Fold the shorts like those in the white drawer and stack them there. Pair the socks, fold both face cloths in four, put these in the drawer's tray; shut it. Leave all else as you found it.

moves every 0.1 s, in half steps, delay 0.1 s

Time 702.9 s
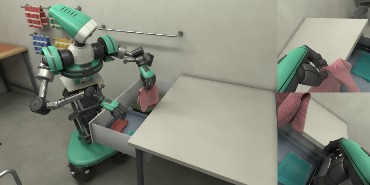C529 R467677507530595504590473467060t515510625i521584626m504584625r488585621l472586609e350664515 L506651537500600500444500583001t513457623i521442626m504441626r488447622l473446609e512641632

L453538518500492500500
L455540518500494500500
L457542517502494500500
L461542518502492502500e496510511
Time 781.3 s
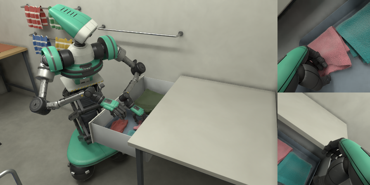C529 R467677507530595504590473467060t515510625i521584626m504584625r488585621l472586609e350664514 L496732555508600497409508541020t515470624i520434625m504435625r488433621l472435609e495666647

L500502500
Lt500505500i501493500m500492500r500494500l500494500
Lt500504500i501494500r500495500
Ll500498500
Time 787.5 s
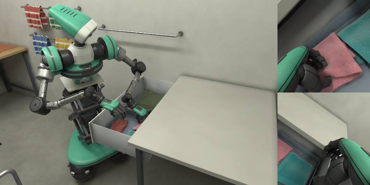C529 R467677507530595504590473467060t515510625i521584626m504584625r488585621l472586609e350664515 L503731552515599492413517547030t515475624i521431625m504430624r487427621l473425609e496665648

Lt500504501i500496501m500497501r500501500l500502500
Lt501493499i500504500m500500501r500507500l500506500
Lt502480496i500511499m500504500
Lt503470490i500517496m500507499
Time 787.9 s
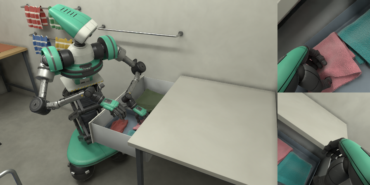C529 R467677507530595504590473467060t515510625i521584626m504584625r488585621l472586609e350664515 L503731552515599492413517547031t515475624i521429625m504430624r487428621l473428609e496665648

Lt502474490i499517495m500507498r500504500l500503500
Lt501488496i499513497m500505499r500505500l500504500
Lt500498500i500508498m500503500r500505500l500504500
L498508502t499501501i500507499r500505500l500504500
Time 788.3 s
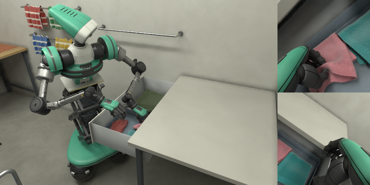C529 R467677507530595504590473467060t515510625i521584626m504584625r488585621l472586609e350664514 L503731552515599491413517546004t517455619i520436624m504435623r487434622l473433609e496665647

Lr500504500l500503500
L498510502t499500501r500504500
Lt500496499i500507498m500503500l499502500
Lt501486494i500513496m500505499
L496508503t502478489i500517494m500508498r500503499
Lt503473484i499521492m501510497l500501500
L496510503t504472483i499522491
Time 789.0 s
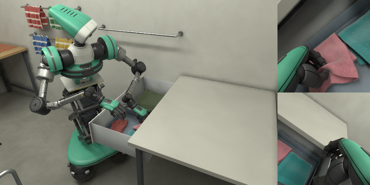C529 R467677507530595504590473467060t515510625i521584626m504584625r488585621l472586609e350664515 L503731552515598491413517546002t517455620i521438624m504438624r487439622l472438609e496665647

Lt504472483i499523491m501511496r500503500l500502500
Lt504472483r500503500
Lt505471482i501524490m500511496r500503500l500502500
Lm500511496r500503500l500502500
hold
Lt505470482i503524490
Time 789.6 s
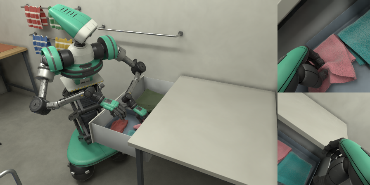C529 R467677507530595504590473467060t515510625i521584626m504584625r488585621l472586609e350664515 L503731551515598491413517547001t515455620i516438625m504440624r487442622l472442609e496665647

L498508502
Li503525490m501511496
L501510504r500502499l500501500
Lt505470481m501512495r500503499
Lt503469481i495525489m501512495l500502500
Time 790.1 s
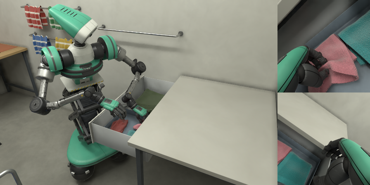C529 R467677507530595504590473467060t515510625i521584626m504584625r488585621l472586609e350664514 L503731552515598492413517546000t519455620i526440625m504441624r487443622l472443609e496665647

hold
Lr500502500
Li497526489
hold
hold
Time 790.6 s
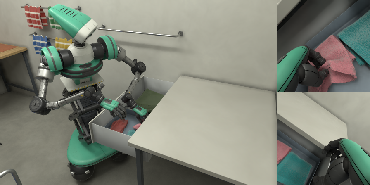C529 R467677507530595504590473467060t515510625i521584626m504584625r488585621l472586609e350664515 L503731551515599491413517547000t517454621i522439626m504442624r487445622l472444609e496665647

L496500503t503471482i497525489m500511496r501502500
L493498506503500504500t502476487i497522491m500509497l500501500
L489494508505500505500t501479489i497520492m500508497
L486488509505500505500t501481491i497519493
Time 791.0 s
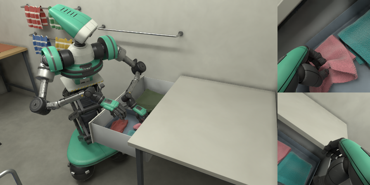C529 R467678507530595504590473467060t515510625i521584626m504584625r488585621l472586609e350664514 L502730552514599492413516547000t516454621i520439626m504442625r488446622l472445609e496665648

L482488510503500505500t502483492i500518493m501507497
L478490511503500504500t501484493i499517494m501506498
L474492514503500504500t501485493
L470494512503500504500t501486494
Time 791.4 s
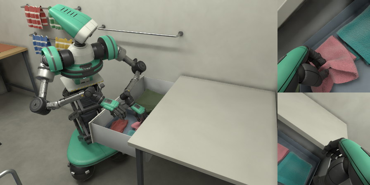C529 R467677507530595504590473467060t515510625i521584626m504584625r488585621l472586609e350664514 L497728555510599495413511547000t517455622i522439626m504442625r488447622l472445609e496664649

L474496512501500504500i498516495l500501500
L478494511501500504500
L485490507r500501500
L492486502500500500500
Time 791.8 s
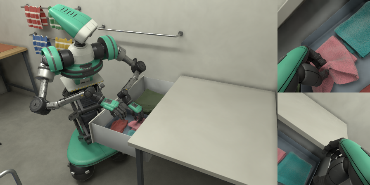C529 R467677507530595504590473467060t515510625i521584626m504584625r488585621l472586609e350664514 L492727557508600496412509547000t517456622i521440627m504442625r488447622l472446609e495665650

L498482500499500496500
L502478500496500493500
L502484500
L500494500
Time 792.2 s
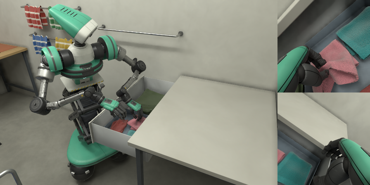C529 R467677507530595504590473467060t515510625i521584626m504584625r488585621l472586609e350664514 L492723557511599494413513547000t517456622i521440627m504442625r488448622l472446609e496664651

hold
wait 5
L500496500500500498500
L500490500497500496500
L502484498497500495500
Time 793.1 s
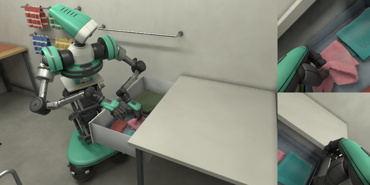C529 R467677507530595504590473467060t515510625i521584626m504584625r488585621l472586609e350664514 L492722557512599494413514547000t517456622i521440627m504442625r488448622l472446609e496664651

L505482497496500493500
L507482496496500493500
L507482496494498493500
L509482496494498491500e506494499
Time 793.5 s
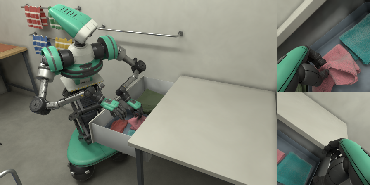C529 R467677507530595504590473467060t515510625i521584626m504584625r488585621l472586609e350664514 L493719556517598491414519546000t517455622i521440627m504442625r488448622l472446609e496664651

L509484496496500491500
L511484496496500491500
L511488496494500491500
L513488493494500489500t501486494
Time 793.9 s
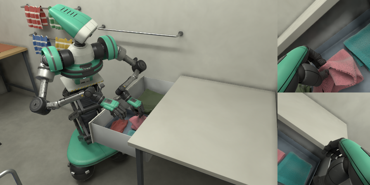C529 R467677507530595504590473467060t515510625i521584626m504584625r488585621l472586609e350664515 L496715555524596488415527545000t517455622i521440627m504442625r488448622l472446609e497663650

L515490493496500489500
L515492493496500491500
L515494493494500491500
L515496493494500491500
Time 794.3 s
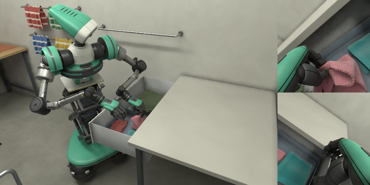C529 R467677507530595504590473467060t515510625i521584626m504584625r488585621l472586609e350664515 L499713553530594485417534544000t517455622i521440627m504442625r488448622l472446609e497663650

L517496492494500489500
L515496493496500491500
L511498496497500495500
hold
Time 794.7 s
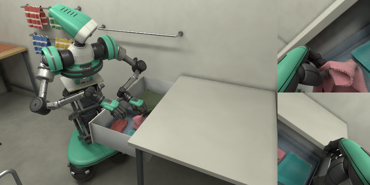C529 R467677507530595504590473467060t515510625i521584626m504584625r488585621l472586609e350664515 L503712551537591481420541543000t517455622i521440627m504442625r488448622l472446609e497663650

L502500500
hold
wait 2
L496498503
L491500504503500504500
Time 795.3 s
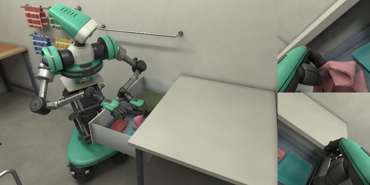C529 R467677507530595504590473467060t515510625i521584626m504584625r488585621l472586609e350664515 L503712551537591480420542542000t517455622i521440627m504442625r488448622l472446609e497663650

L487504507503502505500
L485504507504502507500
L485506507506500509500
L485506507506500509500
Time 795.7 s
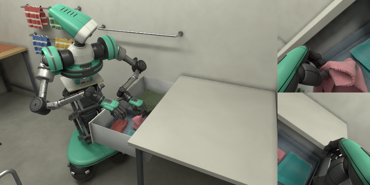C529 R467677507530595504590473467060t515510625i521584626m504584625r488585621l472586609e350664515 L500713553533593482418537544000t517455622i521440627m504442625r488448622l472446609e497663650

L485508507506500509500
L487510507506500509500
L487510507504500509500
L487510507504500507500
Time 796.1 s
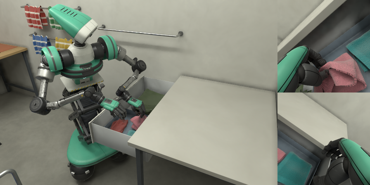C529 R467677507530595504590473467060t515510625i521584626m504584625r488585621l472586609e350664515 L498715554527595486416531545000t517455622i521440627m504442625r488448622l472446609e496663651

L489512506504500507500
L489514504504500509500
L493512504504500507500
L495510503503500505500
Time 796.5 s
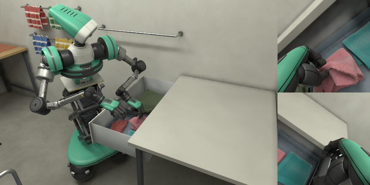C529 R467677507530595504590473467060t515510625i521584626m504584625r488585621l472586609e350664515 L495718555521597489415524546000t517456622i521440627m504442625r488448622l472446609e496664651

hold
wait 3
Lt500488495i499514495m500505498
Lt499497499i499508497m500502499r499496500l500496500
Lt499508502i500501499m500498500r500492500l499492500
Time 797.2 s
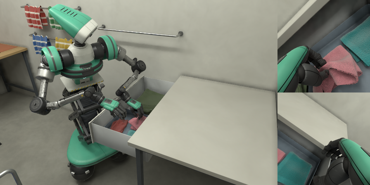C529 R467677507530595504590473467060t515510625i521584626m504584625r488585621l472586609e350664515 L494719556519598490414521546000t517456622i521440627m504443625r488448622l472446609e496664651

Lt498512502i500499499m500496500r500491500l500494500
Lt499511501i500497499m500496500l500494500
hold
Lt500502500i500499500
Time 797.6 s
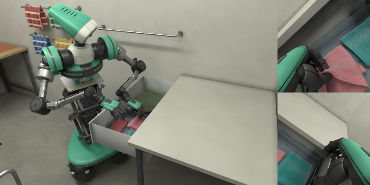C529 R467677507530595504590473467060t515510625i521584626m504584625r488585621l472586609e350664515 L494719556519598490414521546014t515468624i521439625m504439625r488439622l472438609e496664651

Lt500499500
hold
hold
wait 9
L498502502502500502500e505496495
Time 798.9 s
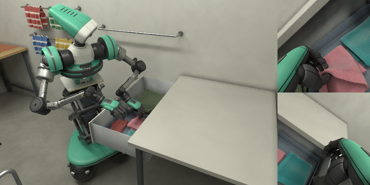C529 R467677507530595504590473467060t515510625i521584626m504584625r488585621l472586609e350664515 L494719556519598490414521546014t515468624i521439625m504438625r488438622l472436609e496664651

L495508503503498504500
L493512506504496507500
L491516508504496509500
L491514508504498509500
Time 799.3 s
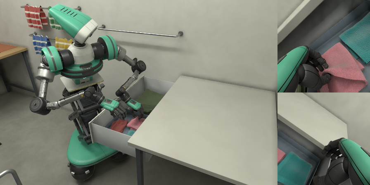C529 R467677507530595504590473467060t515510625i521584626m504584625r488585621l472586609e350664515 L493721557515599492412517545014t515468624i521439625m504438625r488438622l472436609e496664650

L491516508504498509500
L493516506504496509500
L495516505504496511500
L495518505506496511500
